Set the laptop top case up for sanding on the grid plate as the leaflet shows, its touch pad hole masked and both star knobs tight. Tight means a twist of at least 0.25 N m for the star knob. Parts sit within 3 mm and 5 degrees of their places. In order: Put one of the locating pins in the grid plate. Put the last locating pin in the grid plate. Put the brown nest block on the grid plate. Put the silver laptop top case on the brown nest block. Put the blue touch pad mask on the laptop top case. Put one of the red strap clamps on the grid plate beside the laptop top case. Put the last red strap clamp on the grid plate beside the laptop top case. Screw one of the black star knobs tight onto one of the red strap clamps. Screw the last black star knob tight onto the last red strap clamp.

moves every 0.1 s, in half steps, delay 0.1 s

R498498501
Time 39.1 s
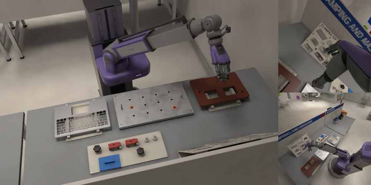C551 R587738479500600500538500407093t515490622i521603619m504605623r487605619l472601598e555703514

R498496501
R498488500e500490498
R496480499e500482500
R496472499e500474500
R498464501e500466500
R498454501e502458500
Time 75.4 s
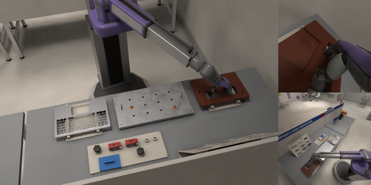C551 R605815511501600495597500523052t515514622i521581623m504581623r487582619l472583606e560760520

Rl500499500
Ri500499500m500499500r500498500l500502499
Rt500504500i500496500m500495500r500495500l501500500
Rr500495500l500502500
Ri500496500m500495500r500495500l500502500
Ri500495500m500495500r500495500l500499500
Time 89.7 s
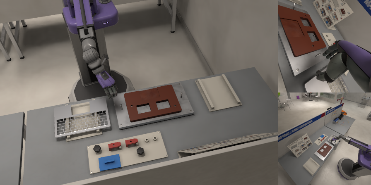C551 R447792492499600496571498429052t515514622i521581623m504581623r488582619l473583606e420739535

R379532434475558508500
R357526431463564507500
R346516434454560503500
R353502444445550498500
R374492460442536493500
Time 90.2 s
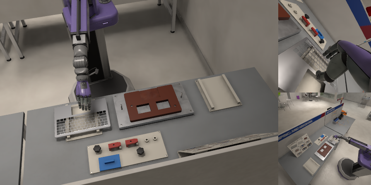C551 R412798473488595471527475407052t515514622i521581623m504581623r488582619l473583606e406750537

R406486480443518488500
R438488501451500483500
R465494518460486479500
R484502529472478479500
R503510536485474480500
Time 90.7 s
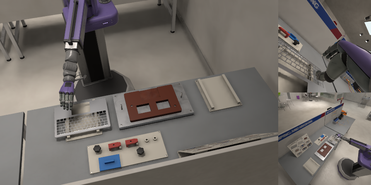C551 R394795470499575434515435425052t515514622i521581623m504581623r488582619l473583606e390765546

R512514534492478482500
R510512525497484487500
R505506514500492494500
hold
hold
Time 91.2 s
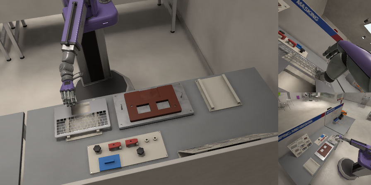C551 R397798476517571431517429431052t515514622i521581623m504581623r488582619l473583606e383771551

hold
hold
R500516498t500501500m500497500r500498500l500498500
R501532496t500505500i500496500m500493500r500494500l500495501
R501540494t500508500i500492500m500490499r500491500l500492501
R501542494t500511500i500490500m500489499r500489500l500493501
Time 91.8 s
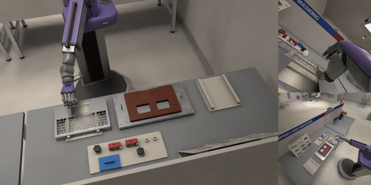C551 R397802476517571431517429431047t515516622i521579623m504577623r488578619l473580607e383774551

R502544492i500490500m500494500r500490500l500492501
R502540492498500500500t500506500m500495500r500495500l500493501
R503536488494500499500t500502500i500495500r500497500
R502530486490500498500t499503500l500497500
R504520484484500496500t499500500i500498500
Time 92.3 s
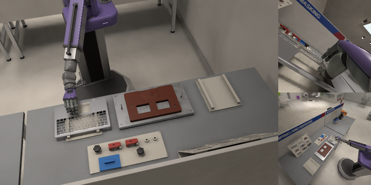C551 R398813473517568429516427434026t516526622i521567623m504567623r488568619l472569608e383785548

R503508486481500495500t500506498i500496499m500498499r500499500
R503502488481500495500t500501500i500499500m500499500l500503500
R501502490484500496500t500502500i500501500l500501500
Ri500502500l500499500
Rl500498500
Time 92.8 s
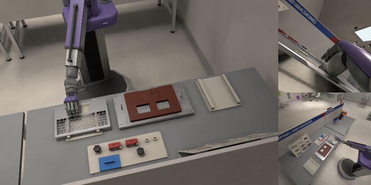C551 R399815469520557420514418445022t515529622i521566623m504566623r488567619l472570608e384795544

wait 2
Rt500501500i500499500m500499500r500499500
Rt500504500i500496500m500495500r500495500l500499500
hold
Rt500504500i500496499m500495500r500495500
R500498500498500500500t500504500i500496499m500495500r500495500l500497500
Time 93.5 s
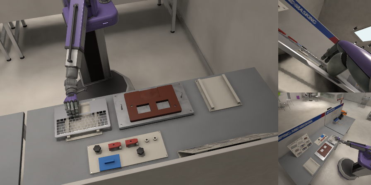C551 R399815469520556420513417445016t515532622i521563623m504562623r488563619l472568608e384795544

Rm500495500r500495500l500494500
Rt500499500i500499500m500495500r500495500l500492500
Rm500495500r500495500l500492500
Rm500495500r500495500l500493499
Rr500496500l500494499
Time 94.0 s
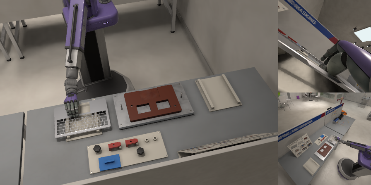C551 R399815469520556419513417446010t515533622i521560622m504555623r488556619l472560608e384796544

Ri500499500
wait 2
Ri500497499
Ri500496499
hold
Ri500502501l500504501
Ri500502501
Ri500498500
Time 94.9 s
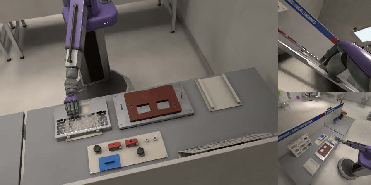C551 R399815469520556419513417446008t515532622i521557622m504552623r488552619l472556607e384796544

hold
Ri500496499
Rt500508498m500498499r500498500l501499500
Rt502521492i499492497m500494497r500496500l501498500
Rt504532485i499486494m501491495
Rt505532483i499485494m501488494r501495498l500498500
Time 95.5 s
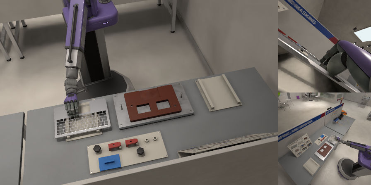C551 R399815469520556419513417446000t515536621i520551620m503552623r487550620l473557607e384796544

Rt505532483m502487493r501493497
Ri499487494m502486493
Rm503487494l500498500
Rm503488494
hold
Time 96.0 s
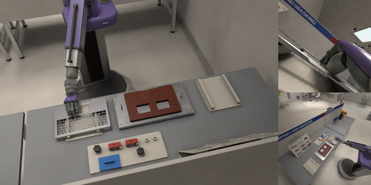C551 R399815469520555419514417446000t516537621i521549619m504551623r487548619l472555607e384796544

hold
Rt503533482i499489495l500498500
R500502500
hold
R500500500
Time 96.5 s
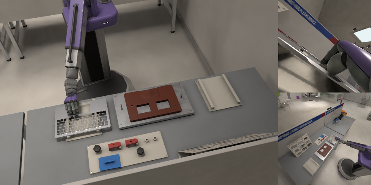C551 R399815469520555419514417447000t516536622i518548619m507550623r487548619l472552607e384796544

Rl500499500
hold
R500488500
R500468500t503533481i502491496m498487493r502494497l501498500
R511444505501500502500
R531422510496500507500
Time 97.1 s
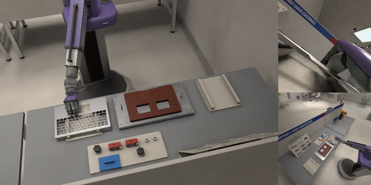C551 R399812469520555419514417446000t516537622i519548619m507550623r487548619l472551606e384794544

R556422516494498509500i498491496m499489494r500498499
R579438520494498509500
R593462524494498507500
R602482528
R604494529i501489495m501490494
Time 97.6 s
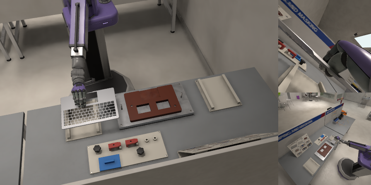C551 R415796473516554417520416449000t515537621i519548619m504549622r488545618l473550606e397780550

R607498527
R605500527
R604500529i500490495m503493496r500499500
R606498529
R605496527
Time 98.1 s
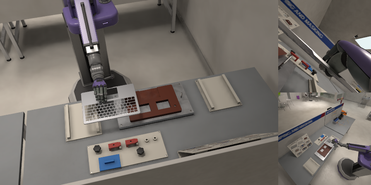C551 R443796480516553417520416450000t516537621i520548619m503548622r488545618l473550606e419779556

R605498527m499490494
R606498529m498489494r501498499
R604498529
R603498526
R605498527
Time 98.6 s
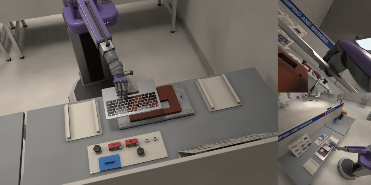C551 R472795487516553417520416450000t516537621i520548619m506549622r488545618l473550606e443780561

R598496527
R585506522504500499500
R562524509508500500500
R539532502510498502500
R521530499510498502500
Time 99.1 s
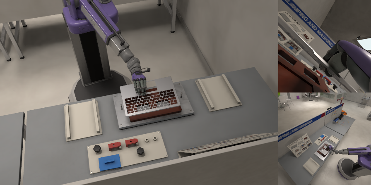C551 R496798493515556418520417447000t516537621i520549619m506548622r489545618l473550606e463781564

R509522498
Rt503533481r500499500
hold
hold
hold
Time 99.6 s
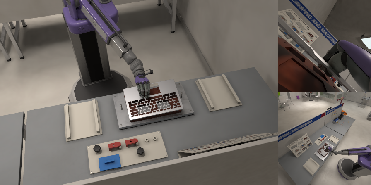C551 R499803493515559421522420444000t516537621i520549619m506548622r488545619l473550606e466784563

hold
R496496501
hold
R496496499
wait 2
R498506501501498502500
